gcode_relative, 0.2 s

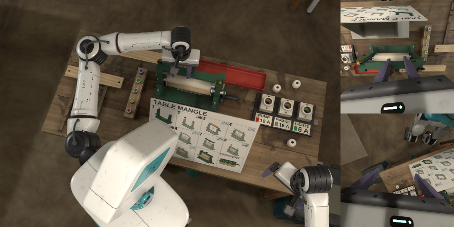R 393 -310 1150, 0 0 -100, 0 100 0, 128. L 493 231 1044, -1 -1 -100, -60 80 0, 46. Base. Camera 94 -146 2214, 21 24 -95, 70 -71 -3

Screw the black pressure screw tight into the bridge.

T2 G91 G1 X1.8 Y13.5 Z-0.1 A0.0 B0.0 C0.0 S45.5
